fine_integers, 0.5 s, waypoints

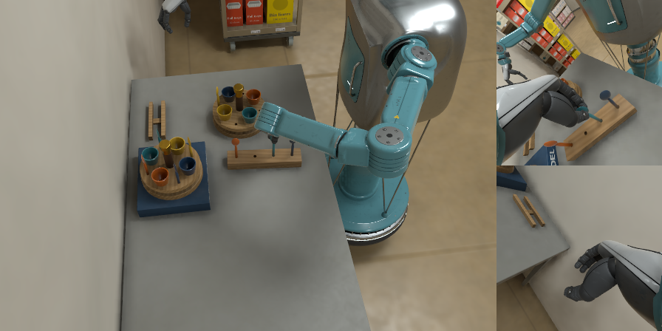R 673 -255 137, -1 0 -100, 95 32 -1, 44, tips 15 17 125, 21 76 126, 5 76 125. L 420 246 112, 0 0 -100, 12 99 0, 1, tips 16 -39 124, 21 -55 125, 4 -55 125. Base. Camera 576 1094 1170, -5 -58 -81, -99 12 -2
67322,-25534,13743,-18351,-25453,69,4425,1506,1681,12475,2133,7591,12562,458,7621,12530,42016,24554,11210,1846,31336,36,139,1564,-3867,12393,2118,-5546,12519,427,-5467,12497,0,0,0

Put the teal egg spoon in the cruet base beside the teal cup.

67317,-25540,13747,-18353,-25453,69,4464,1520,1691,12478,2129,7598,12559,465,7606,12593,42454,23914,14513,530,31378,45,2,1650,-4795,12081,2023,-4961,12270,441,-5144,12361,0,2,0
